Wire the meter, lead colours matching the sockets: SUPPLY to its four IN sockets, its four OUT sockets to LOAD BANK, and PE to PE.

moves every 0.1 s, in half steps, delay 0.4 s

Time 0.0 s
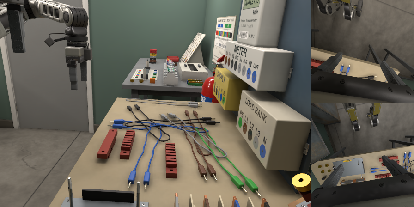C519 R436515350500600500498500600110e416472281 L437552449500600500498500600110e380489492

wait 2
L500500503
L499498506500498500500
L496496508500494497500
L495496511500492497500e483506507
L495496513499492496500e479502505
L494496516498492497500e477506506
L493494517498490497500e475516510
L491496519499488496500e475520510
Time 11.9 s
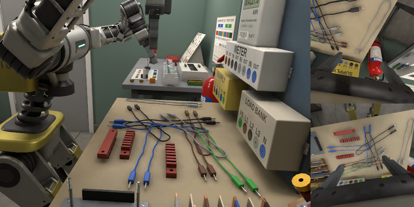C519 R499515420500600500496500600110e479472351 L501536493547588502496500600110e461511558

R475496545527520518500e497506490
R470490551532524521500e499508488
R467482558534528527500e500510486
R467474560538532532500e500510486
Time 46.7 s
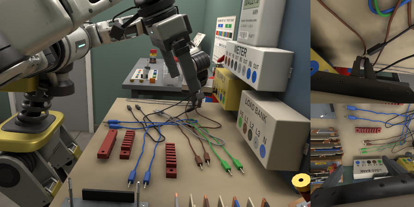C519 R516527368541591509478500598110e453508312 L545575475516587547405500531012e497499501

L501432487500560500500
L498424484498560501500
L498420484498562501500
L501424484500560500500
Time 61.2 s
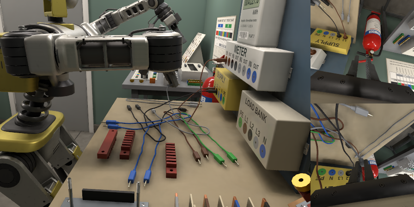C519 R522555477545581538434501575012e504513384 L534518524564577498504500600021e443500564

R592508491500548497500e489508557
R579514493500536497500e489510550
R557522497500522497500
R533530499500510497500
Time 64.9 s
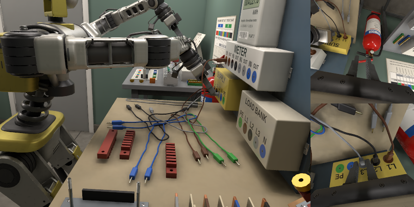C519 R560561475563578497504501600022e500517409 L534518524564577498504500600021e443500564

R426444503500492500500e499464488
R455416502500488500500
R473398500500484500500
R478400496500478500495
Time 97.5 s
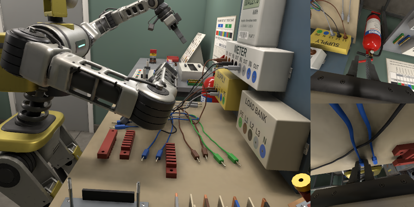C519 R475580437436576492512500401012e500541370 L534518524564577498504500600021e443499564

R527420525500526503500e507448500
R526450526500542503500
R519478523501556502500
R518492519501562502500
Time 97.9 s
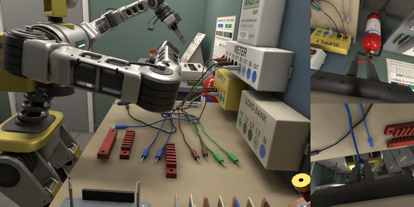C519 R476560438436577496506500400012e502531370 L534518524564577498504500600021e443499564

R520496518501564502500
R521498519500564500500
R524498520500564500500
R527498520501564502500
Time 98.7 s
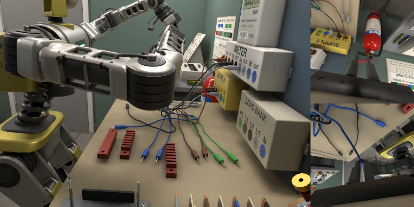C519 R486551448453576546430500428012e499524355 L534518524564577498504500600021e443499564

R536500516501564502500
R535500515503564500500
R535500515502564499500
R536500513500566500500
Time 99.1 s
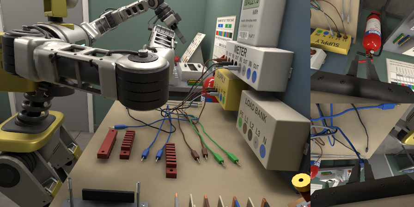C519 R493550452480575563405501469012e496522348 L534518524564577498504500600021e443499564

R537500511501566502500
R534500510501564502500e519480541
R530498508502564499500
R528500505502566499500
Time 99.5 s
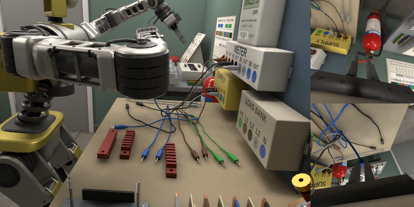C519 R501550455512574566401501517012e496518347 L534518524564577498504500600021e443499564

R528500502502566499500
R527500500500566500500
R528502502500564500500
R548504513500558500500e510490576
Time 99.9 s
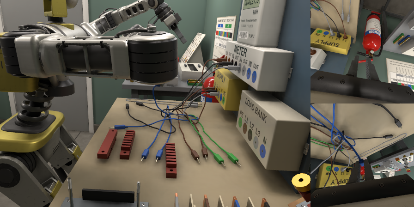C519 R507550457537574556417500555012e500513356 L534518524564577498504500600021e443499564

R571508524500550500500e505492573
R588512528502548499500
R600516527502546499500
R605516521500536500500
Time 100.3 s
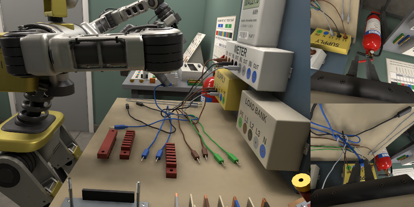C519 R514551458561574529457500590012e504512372 L534518524564577498504500600021e443499564

R607514513499524498500
R597518505500516497500e497510527
R579524501502510499500e498510521
R549532500e499516513
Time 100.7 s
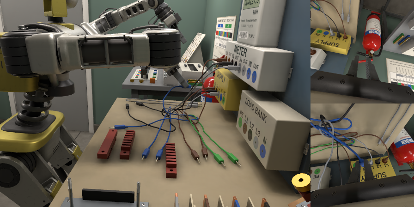C519 R534553464568574505492500600012e504512388 L534518524564577498504500600021e443499564

R523540498
R507526500
R503508500
hold
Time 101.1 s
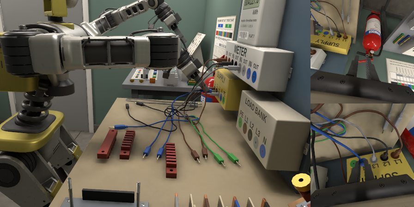C519 R553558465568573497504501600012e503515395 L534518524564577498504500600021e443499564

hold
R504502499
R509504499
R512502499
R514500500
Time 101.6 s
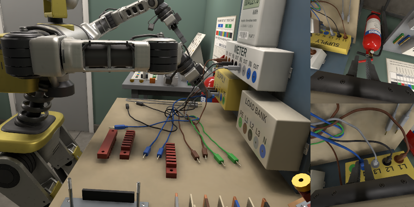C519 R555562465568573498503500600012e503518395 L534518524564577498504500600021e443499563

R522500499
R533500499
R536502499
R536502499
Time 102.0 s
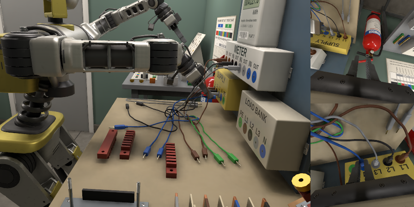C519 R556563465568573498503500600012e503518396 L534518524564577498504500600021e443499563

R532502500
hold
hold
R513502498
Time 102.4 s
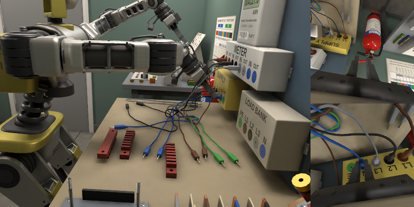C519 R560563465568574497504501600012e503518397 L534518524564577498504500600021e443499563

R500502500
R497502500
hold
hold
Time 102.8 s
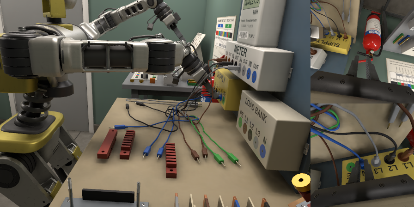C519 R561563465567574497503501600012e503519398 L533518524564577498504500600021e443499563

R500500500500500500510
R498500501500500500509
hold
hold
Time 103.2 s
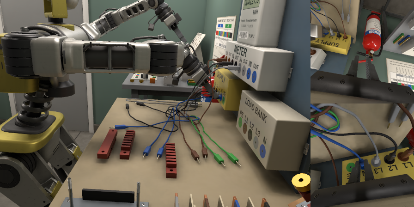C519 R561563465568573498503500600012e503519397 L534518524564577498504500600021e443499564

hold
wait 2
R502500499
R499496498
R484482499e502484499
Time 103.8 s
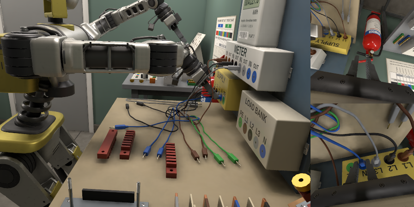C519 R560563465568573498503500600021e503519397 L534518524564577498504500600021e443499563

R467464501e501470494
R445462502
R431470503
R415478504
R405478504
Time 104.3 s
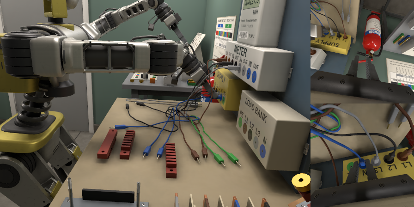C519 R560562464568573497503500600021e503518396 L534518524564577498504500600021e443499564

R421454502500492503500e498470494
R447430501500482503500
R463438492500470503500
R465464485500458503497
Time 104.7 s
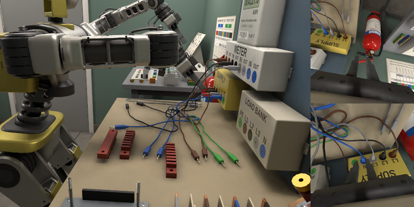C519 R544554465569573498503500600021e504513394 L534518524564577498504500600021e443499564

R467484484498448504500
R468496486499442506500
R462502485499440506500
R456502480498440504497e491514421
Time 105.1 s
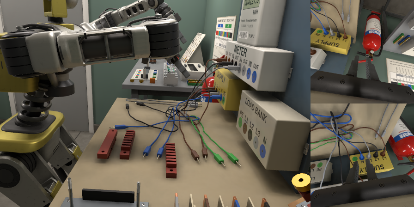C519 R531543465567574507490500599021e503507390 L534518524564577498504500600021e443499564

R454502476495438503500e486512422
R453502475496438505500
R453502475496438505500
R452500473495438503497
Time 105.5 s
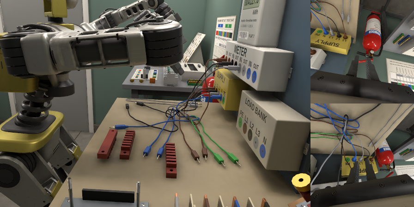C519 R523541461557576533450500587018e503509373 L534518524564577498504500600021e443499564

R450500474496438501500
R450502471496440501500
R449502470494438502500
R451502469494438502497
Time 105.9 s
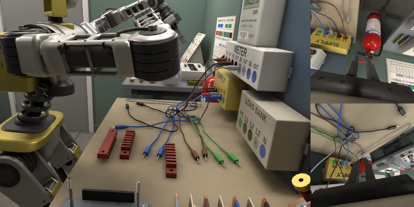C519 R513541456534578552416500555015e500513357 L534518524564577498504500600021e442499564

R454502469494438499500
R455502471494438499500
R459502473496438498500
R464504474496438498500
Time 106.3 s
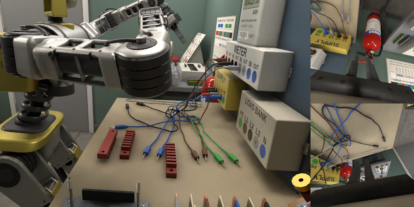C519 R502541450507580559401500512012e496517348 L534518524564577498504500600021e443499564

R468506476496438498500e509504520
R469506478496438498503
R471508476495436496503
R472514474497436495496
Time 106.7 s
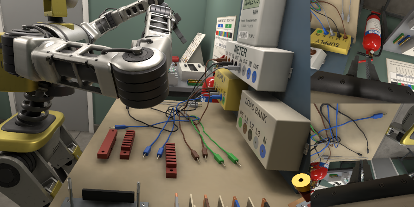C519 R492541443481582553406500466008e495521346 L534518524564577498504500600021e443499564

R464532469498438497500
R459550466498440497500
R464570469497440495500e502532513
R475584476498440494500e501536519
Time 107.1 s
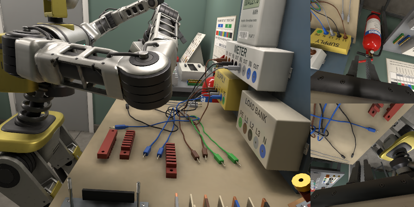C519 R485543438461584537432500427011e498523351 L534518524564577498504500600021e443499564

R486588483499440496500e503536525
R492584489499442496500e507516527
R497566492499454496500e507504524
R499544496500466497500
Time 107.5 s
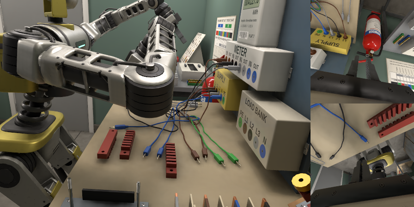C519 R477553431452586514472500404004e499528355 L534518524564577498504500600021e443499564

R500524497502482499500
hold
hold
hold
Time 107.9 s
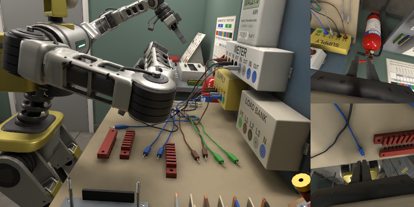C519 R475571428452588494513500401004e500533360 L534518524564577498504500600021e443499564

R500508500499498498518
R500518500499496498500
R500524500500496500500
R500526500
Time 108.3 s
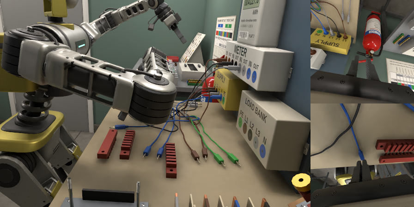C519 R475574428454588490521500402004e500534362 L534518524564577498504500600021e443499564

R500524500
R502520499
R502512499
R500504500
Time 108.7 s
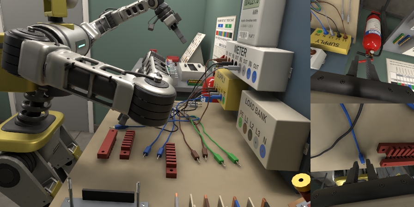C519 R475578428454588489523500403022e499536362 L534518524564577498504500600021e443499564

hold
R500498500500500500479
hold
R500500500
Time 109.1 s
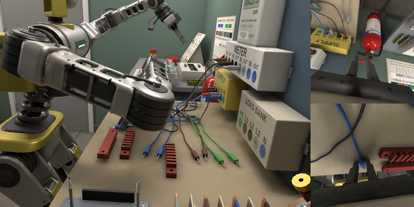C519 R475581428454588489523500403022e499538362 L534518524564577498504500600021e443499564

hold
hold
hold
R504474499500506500500
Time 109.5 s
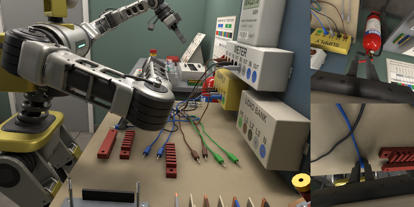C519 R475581428454588489523500403012e499538362 L534518524564577498504500600021e443499564

R508448501500512500500
R511448502500528500500
R515458504500544500500
R520462503501554502500e489478461
R523460505501560502500e487476458
R528456505500562500500e486476459
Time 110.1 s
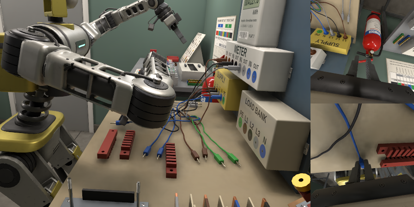C519 R476576428454588491519500402012e499536361 L534518524564577498504500600021e443499564

R532452504500562500500e485476462
R532450504501562502500e485474464
R532452504501560502500e483472463
R534452503500560500500
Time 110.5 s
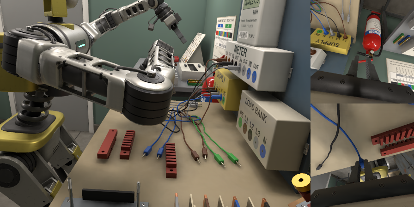C519 R480566429454588510480500402012e497531353 L534518524564577498504500600021e443499564

R536452502500562500500
R536450502500562500500
R537450501500562500500
R537452501501562502500
